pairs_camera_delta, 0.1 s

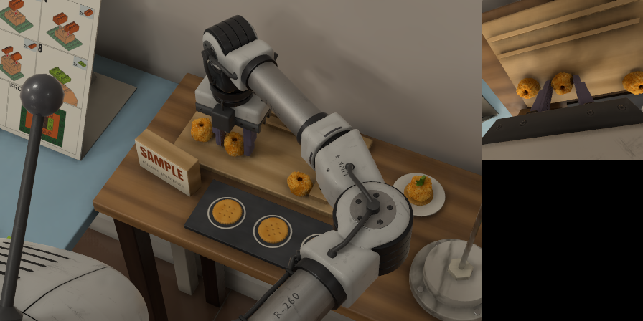R -10 -30 1327, 2 62 79, 89 34 -29, 41. Camera 1840, -3 -61 -79

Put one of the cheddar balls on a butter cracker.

position x=+0 y=+0 z=+0 grip=-10
